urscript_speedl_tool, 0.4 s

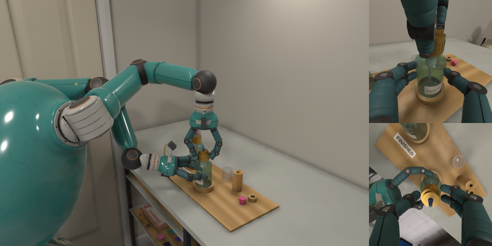R 56 396 817, -1 100 0, 99 1 -10, 40, tips 0 -29 145, 12 27 147, -12 29 146. L 52 460 813, 97 23 4, 4 1 -100, 50, tips 0 33 145, 12 -33 146, -12 -34 146. Camera 533, 0 33 94, 100 1 0

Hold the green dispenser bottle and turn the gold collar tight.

speedl(in_tool([-0.001, -0.001, -0.001, 0.00, 0.02, -2.01]), a=5) # right
rq_move(162) # right
set_thumb([0.000, 0.000, 0.000]) # right
set_index([0.000, 0.000, 0.000]) # right
set_middle([0.000, 0.000, 0.000]) # right
speedl(in_tool([0.000, 0.000, 0.000, 0.00, 0.00, 0.00]), a=5) # left
rq_move(184) # left
set_thumb([0.000, 0.000, 0.000]) # left
set_index([0.000, 0.000, 0.000]) # left
set_middle([0.000, 0.000, 0.000]) # left
